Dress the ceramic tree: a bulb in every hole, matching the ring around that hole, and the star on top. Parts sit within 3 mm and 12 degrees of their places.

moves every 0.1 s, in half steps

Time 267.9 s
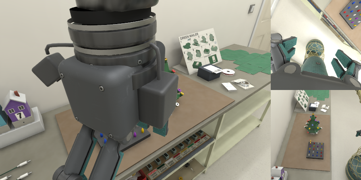C533 R495547281500600500554500584112e595489348

hold
B502500496
B507500485
B515500470
B522499456
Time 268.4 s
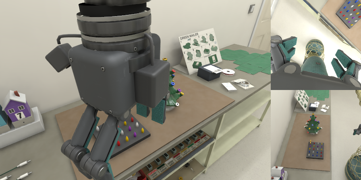C533 R495547291499600500559500581112e597489351

R498502506 B527499445
B532498437
R502498501 B535498430
B537497427
R502500501 B537497427
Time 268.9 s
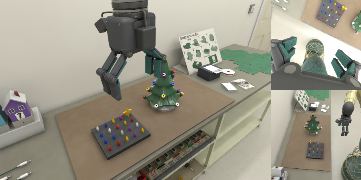C533 R498547334500600500577500564112e612489365

B535498432
B531498439
B526498447
B521499460
R499498497 B514499475
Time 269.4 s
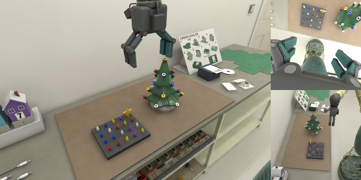C533 R508547365499600500588501547112e627489374

R496500495 B506500488
R497500493
hold
hold
hold
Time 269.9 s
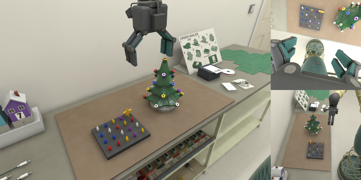C533 R508548366499600500589500546112e628489374

R488512504500500500460
R477528506500500500460
R460548514500502500460
R448560521e449518517
R440570523500502500500e438524522
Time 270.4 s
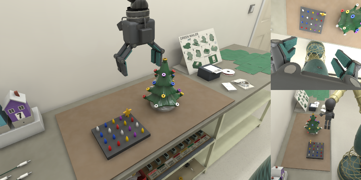C533 R499558370500600500589500545106e620491376

R436576525e435526520
R436578525502502501460e433530518
R434578524502502501460
R434578524501502503460
R434578524499502502476
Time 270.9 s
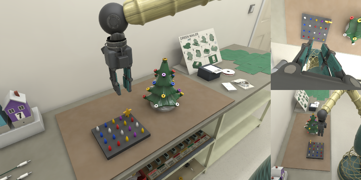C533 R483577376500600500590500544028e601500381

R434578524500502500500e430542516
R431576525502502501500e428546515
R433578526502502501500e430548512
R434578524502502501500e430550509
R433578523501502503500e431552507
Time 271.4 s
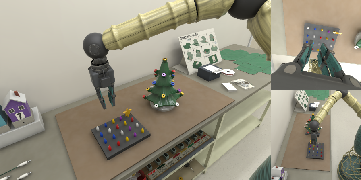C533 R464600383501600500591500542025e582512385

R433578523501502503500e432554506
R434578521502504501500e433558504
R438578519
R447568518
R460552514
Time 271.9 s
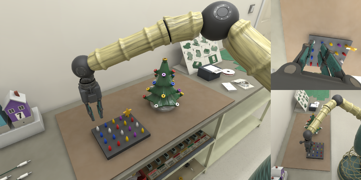C533 R447620388501600500591499540025e563528385

R476532508501502503500
R488518504
R494506501
hold
R500500500
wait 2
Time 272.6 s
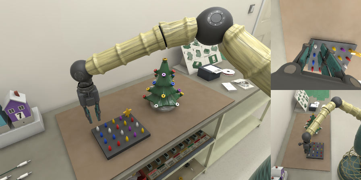C533 R445624389500600500592500540025e560532385

R502526501e496516509
R502554504
R502568504
R501560503
R500542500
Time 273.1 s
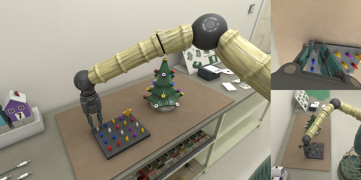C533 R445636390500600500592500540025e558537387

R500522500
R502508501
hold
hold
R500500500500500500475
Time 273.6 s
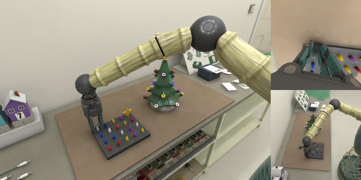C533 R445639390500600500592500540025e557538387

hold
hold
hold
hold
hold
R500482500e505496503
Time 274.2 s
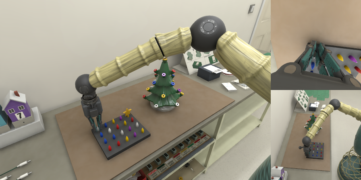C533 R445639390500600500592500540011e557538387

R502466501e509490504
R511450512497500498500
R521446526495500497500
R534446546492500495500
R548452562490500493500e545498537
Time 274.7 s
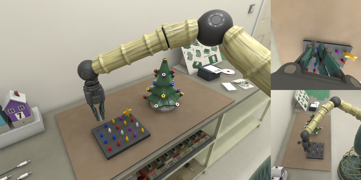C533 R451626398502600496592500540011e563534390

R561464575488500492500e550506547
R567476584487500491500e550512547
R567482587487500491500e546516547
R567488587488500490500e543522544
R568492590488500490500
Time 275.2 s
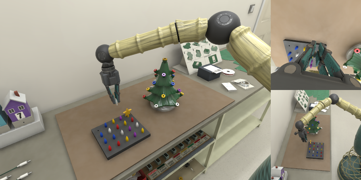C533 R469620420510598484592497540011e577537403

R570494591487500491500
R570494591487500491500e534528536
R568494590488500490500e529532533
R568498590488500490500e523534531
R568502590489498491500e520534528
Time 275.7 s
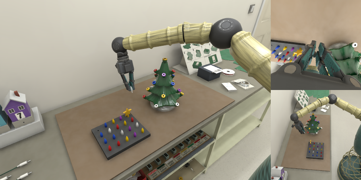C533 R488619445518594472591495540011e586545412

R568504590488498492500e517538525
R570506586487500491500e511542524
R571514582488500490500e509544523
R571524575489500491500e509544523
R562526559491500492500e507540519
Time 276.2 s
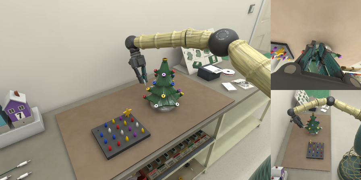C533 R507623467524589461591493541011e590556419

R548522541493500493500
R530516524496498495500
R516510513
R507506504498500499500
hold
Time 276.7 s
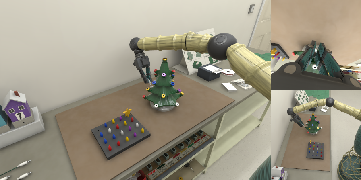C533 R513627472527587458591492542011e590561421

R500500500
hold
hold
hold
hold
R498498499
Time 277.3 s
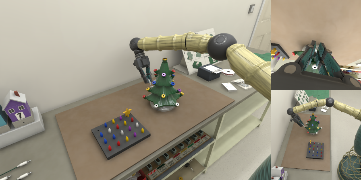C533 R513627472527587458591492541011e590562422

hold
hold
hold
R501502496
R503504492
R504504491
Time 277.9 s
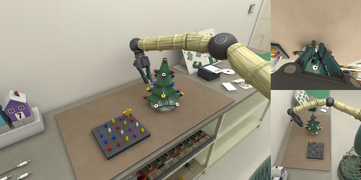C533 R513627471527587458591492541011e591561422

R504506491
R503508492
R503508495
R503510495
R503510495
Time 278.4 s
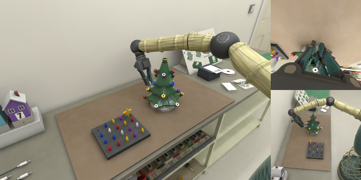C533 R514629470527587458591492542011e593560422

R502508494
R501506496
R501504496
R501502498
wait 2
R498500499500500500513
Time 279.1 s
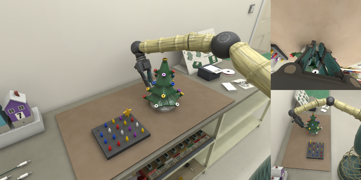C533 R515631469527586458591492542012e594560423

hold
hold
hold
R499494502
R496482507
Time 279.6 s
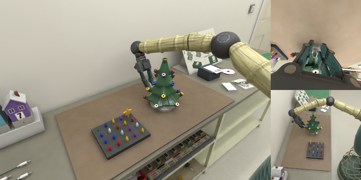C533 R515631469527586458591492542025e594560422

R488470511
R475456505503500502500
R462452492508500503500e478484486
R452452471509500504500
R444462454510500507500
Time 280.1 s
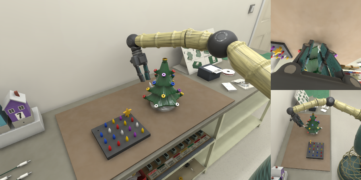C533 R507620468525589461591492541025e588557419

R438472438512500508500
R438482426513500509500e499454480
R439492417513500509500e502458482
R440498416512500510500e499460480
R441502414511500509500e494462477
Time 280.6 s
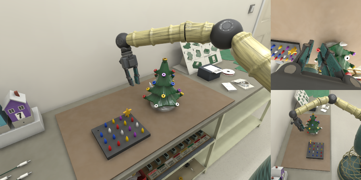C533 R490616448518594472591494541025e587545413

R441502414512500508500e489468476
R443504415513500509500
R443508415512500510500
R443508412512500510500
R443508412513500509500e473474468
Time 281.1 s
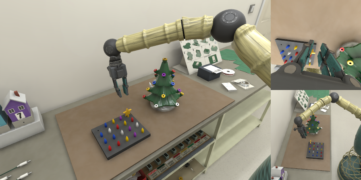C533 R475618425511598484591497540025e582536405

R443510415513500509500
R444514418511500509500
R444518418511500509500
R446522422512502508500e463486462
R456522436510500507500
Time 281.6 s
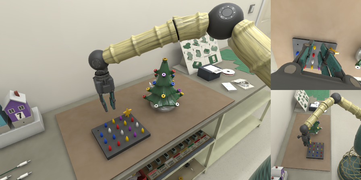C533 R459622403503600496592499540025e572530394

R467518455507500507500
R480512472504500505500
R490506486503500502500
R496502495
hold
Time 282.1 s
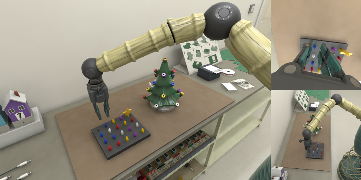C533 R454625396500600500592500540025e567529390

R500500500
hold
hold
hold
R500526500
R500552500e492524512
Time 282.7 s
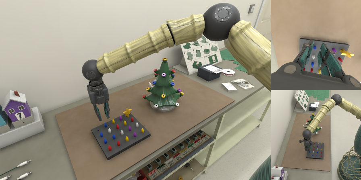C533 R454629396500600500592500540025e567530390

R500564500
R500556500
R501538498
R501520498
R500508500
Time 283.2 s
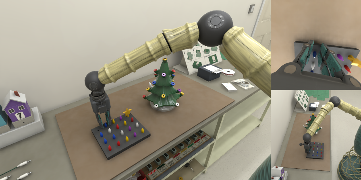C533 R454640396500600500592500540025e564535392

hold
hold
R500498500500500500475
hold
hold
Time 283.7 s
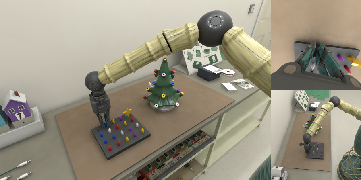C533 R454640396500600500592500540012e564535392

R501500498
hold
R500500500
hold
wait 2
R500484500
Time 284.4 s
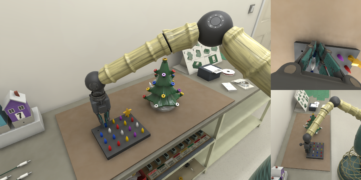C533 R454640396500600500592500540011e564535392

R502466501499500502500e512490503
R506450513e525484509
R513442532498500503500e533484515
R520442554496500507500
R529448569495500508500
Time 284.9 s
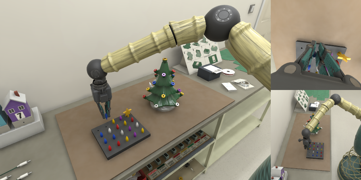C533 R456627402497600499592503540011e572531395

R538456584495500508500
R543462592495500508500e567508548
R549468594493500510500
R555474595493500510500
R559474593493500510500
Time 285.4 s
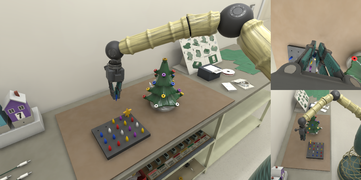C533 R469617427488599493591514539011e590533407

R561474590495500508500e571516541
R565474588495500508500e574520541
R569476585495500508500e574518536
R573476579493500510500e576516533
R578474575493500510500e580514528
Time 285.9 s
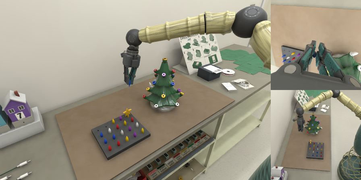C533 R487611450480597487589524538011e610537417

R583474571493500510500e582514525
R587474564495500508500e584512521
R591474555495500508500e589512517
R596474546493500510500
R600472534492500509500
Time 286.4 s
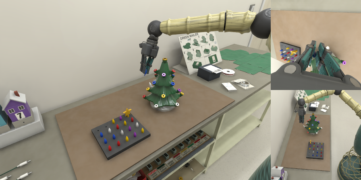C533 R508605465472594482587533537011e634540422

R603472522493500507500e603510503
R604474506495500508500
R602476490493500510500
R596482470492500509500
R584492455493498507500
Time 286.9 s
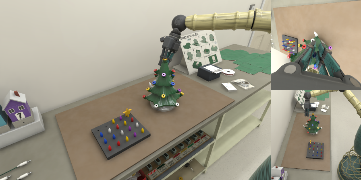C533 R539598466462589476583544534011e664542420

R564498453494498506500e586516485
R544502457494500506500
R524506470495500504500
R510504480
R502502489
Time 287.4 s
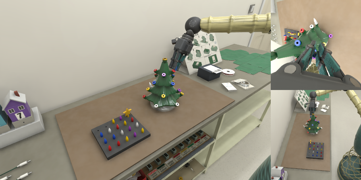C533 R550598457458587473581549533011e680545417

hold
hold
hold
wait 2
R498502499
R498506496
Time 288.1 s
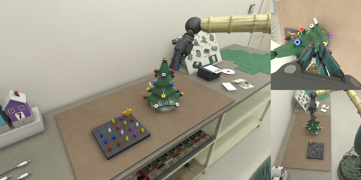C533 R550598457458587473581549532011e680545417

R497508493
R495508492
R494508494
R493510496
R495510497
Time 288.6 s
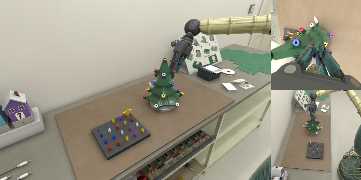C533 R549601455458587473581549533012e680545418

R495510497
R495510497
R495508497
hold
hold
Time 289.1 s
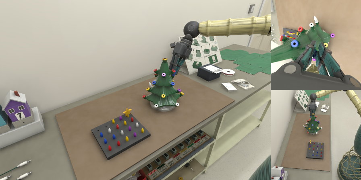C533 R548603455458587473581549532012e679545418

R498502499500500500513
hold
hold
R500498500
R503488502
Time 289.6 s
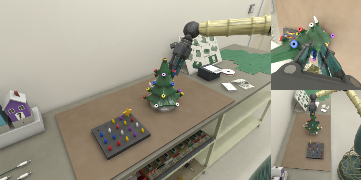C533 R548603455458587473581549532025e679545418

R512472508
R511456517e503494495
R502444525502500497500e485486497
R479442532503500495500e458474502
R450444532504500493500e430466505
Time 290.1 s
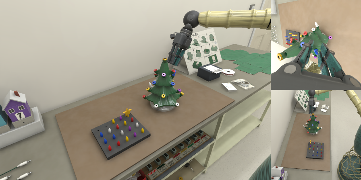C533 R547590461460588474582547533025e676542417

R427458524507500490500e409466508
R409474515508500488500
R397492500508500488500
R394506483508500491500
R398516467508500491500e404482497
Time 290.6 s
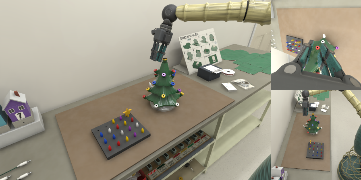C533 R522586462469593479586537536025e649533418

R405524455509500489500e411484494
R409532445509500489500e416482490
R414536437507500490500e421482486
R422538430507500490500e425484482
R427540429508502491500e428484479
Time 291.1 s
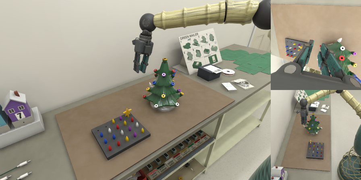C533 R499595446479597486589525538025e626529415

R431540426508502491500e426484478
R433542423507500490500e425484475
R434544421507500490500e422486473
R437546421507500490500e421490470
R441546419507500490500e421492468
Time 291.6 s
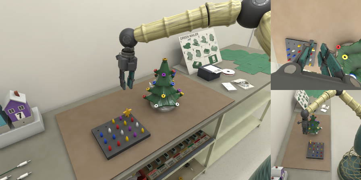C533 R483606428487599491591515539025e605525408

R441548419507500490500e420494465
R441550421507500490500e417500463
R442554424507500490500e415506461
R448552433507500490500e423508464
R458544447505500492500e436510470
